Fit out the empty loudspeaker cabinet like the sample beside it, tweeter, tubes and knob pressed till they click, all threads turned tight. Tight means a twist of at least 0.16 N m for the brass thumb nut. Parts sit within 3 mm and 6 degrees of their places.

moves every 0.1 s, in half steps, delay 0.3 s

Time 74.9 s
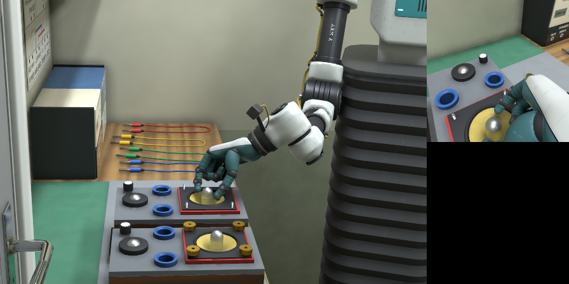C519 R501639570461580453424501565024t515520625i515574626m506544568r490540560l478541554e571609648

R503468500l501500502
R503454500m500500501r500500502
R503454500
R503466500r500499501
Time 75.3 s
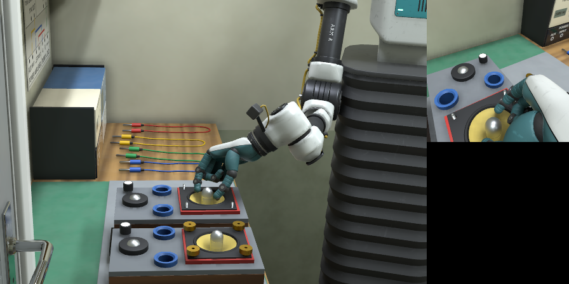C519 R501638570462580453424501565023t515520625i515574626m506544573r490541564l478539559e571609648

hold
hold
hold
Rt504502500i500503500m500500501
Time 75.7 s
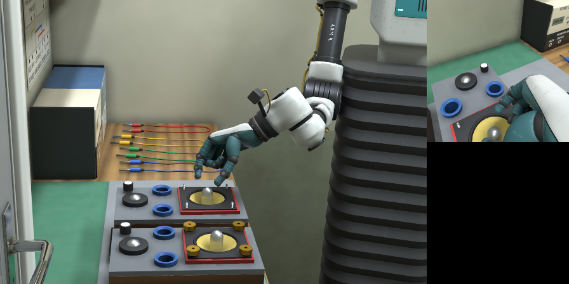C519 R501631570462580453424501565023t515520625i515574626m506544574r490541566l479539560e571609647

Rt527514498i500521498m499502517r500499505l500500501
Rt548536486i501547489m497527545r498509535l500500514
Rt548555469i508556480m497579545r494551554l492520539
R501496502t523564456i509547475m499600516r493595532l483562538
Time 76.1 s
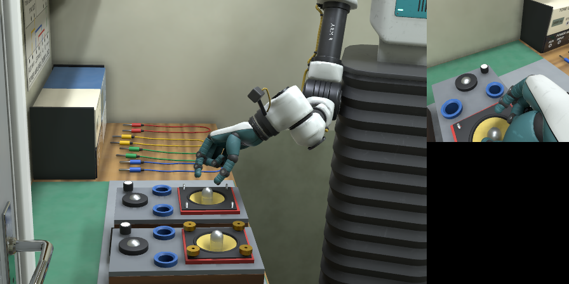C519 R501631570462580453424501565023t518521625i515575626m506543575r490540566l479539560e571609647

Rt494554460i509525482m501584483r492596498l478578515
Rt485532476i505511490r498560477l486562490
Rt492510492i502500501m500512489r500520484l495527485
Rt496494506i495478518m499481513r502495503l500505495
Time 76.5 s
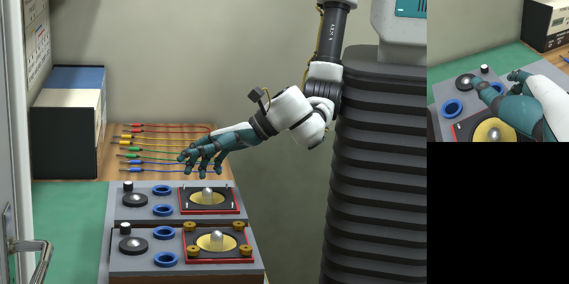C519 R501631570462580453424501565035t572582590i523636605m503628621r483607620l467574605e571609647

Rt495479513i491445529m499431520r503452520l502484509
Rt484466513i492420522m501400489r506411499l511442510
Rt472456503i497432508m503417460r507409461l518424481
Rt472462495i500461499m502459455r504446445l515441463
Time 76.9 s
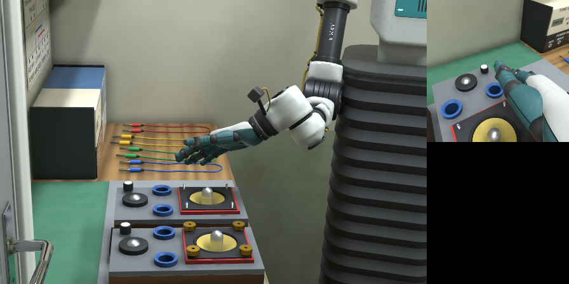C519 R501631570461580453424501565021t558599579i523630611m504640613r483637606l459617590e571609647

Rt480475493i500485497m501490477r502485462l510476461
Rt489488495m500498493l504497481
Rt496496498i500498499m500499495r500500496l501500493
R497496502503496500500t497497499i501496499
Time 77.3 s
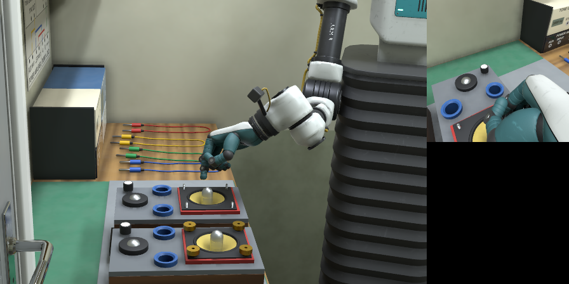C519 R501631570462580453424501565000t527550583i517554626m506544580r490540570l477539567e571609647

R488494504506488501500i501496499
R475490507510480500500i500497499
R465488510514474499500
R459488512519470498500
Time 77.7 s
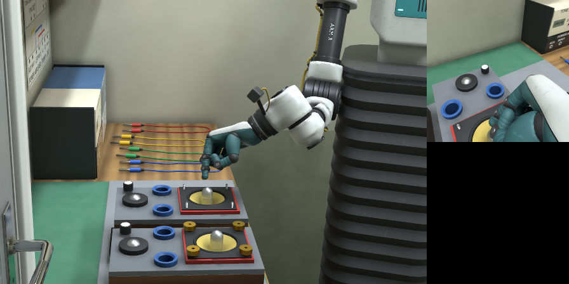C519 R500631570463581454421499562000t522545581i517549625m506543575r490540566l478539560e569609648

R456488511519468498500i500499500
R456488511519468498500i500500501
R456488511520466500500i500499500
R457490510520466500500i500501500
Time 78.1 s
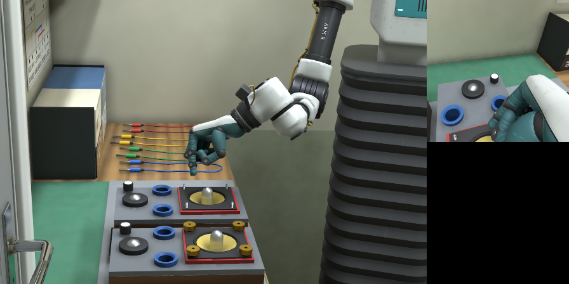C519 R491629572474586457410494543000t521544581i517548624m506543575r490540566l478539560e560608653

R457490510519468498500i500501500
R456492511519468498500i500501500
R455492510519468498500
R456494511519468498500
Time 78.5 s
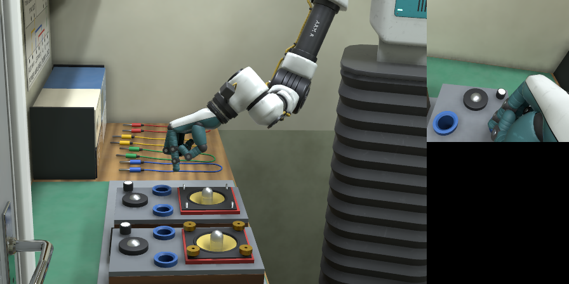C519 R482628574484592465402490519000t521544580i518546624m506543575r490540566l478539560e548605658

R457494510517466499500i500502501
R457498510517466499500
R457500510519468498500
R459500509520468500500
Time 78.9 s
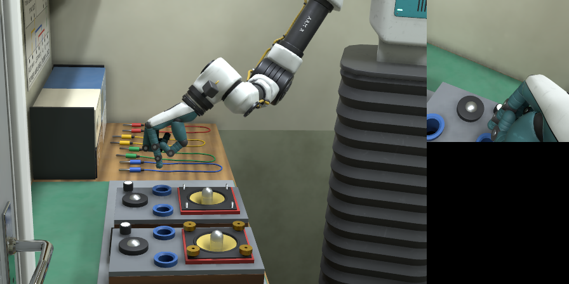C519 R472628577493597475401491493000t521544580i518546624m506543575r490540566l478539560e537600661

R459504509520468500500
R463512508519468498500
R469518506517470499500
R478520504513474500500
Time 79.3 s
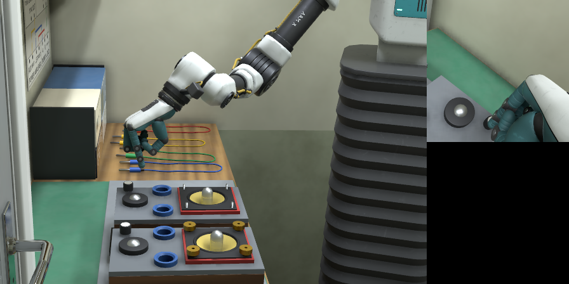C519 R463629579498599489405494468000t521544580i518548625m506543575r490540566l478539560e529595661

R490522503510482500500
R497522502
R504524502503498500500
R504524502
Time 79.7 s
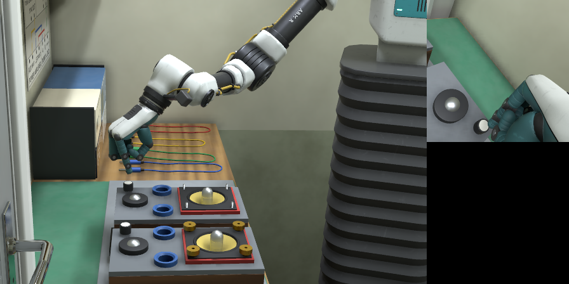C519 R457633580500600498412499452000t521544580i518548625m506543575r490540566l478539560e527592659

R504520502
R505526504
R506536505i499503501
R509540505
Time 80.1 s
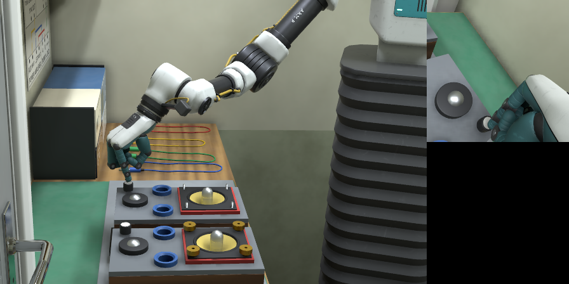C519 R457638580499600500414499450000t521544580i518546624m506543575r490540566l478539560e528592657

hold
R509528505i499506502
R508508504
R505490504i498507502
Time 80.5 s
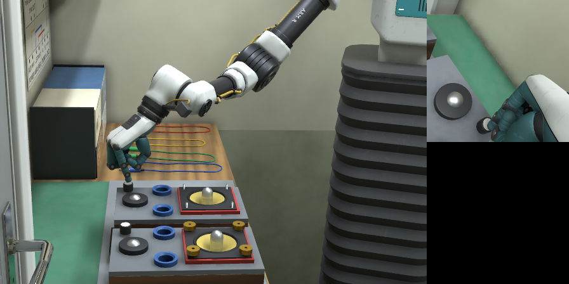C519 R457638580498600498414497449000t521544580i518544623m506543575r490540566l478539560e528592656

R504474502502500499500
R503466500i499504501
Ri500501500
Ri500499500
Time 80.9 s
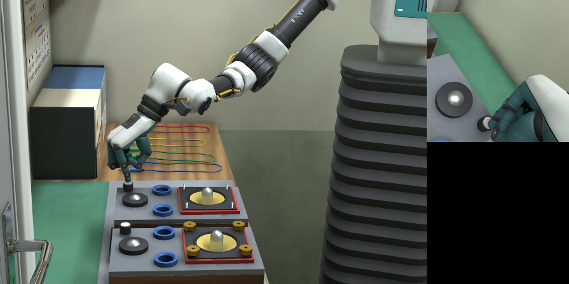C519 R457637580500600500414500450000t521544580i517549625m506543575r490540566l478539560e528592657

R503494500
hold
Rt500500502i500504501
Rt499498518i499518504m500501511
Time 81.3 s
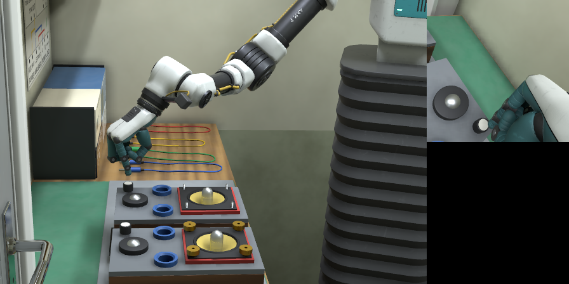C519 R457634580500600500414500450000t521544580i517548624m506543575r490540566l478539560e527592658

Rt497481538i501535504m499513533
Rt495458541i502548500m499544547l501500500
Rt495448525i505541496m500558538
Ri506525495m501548518
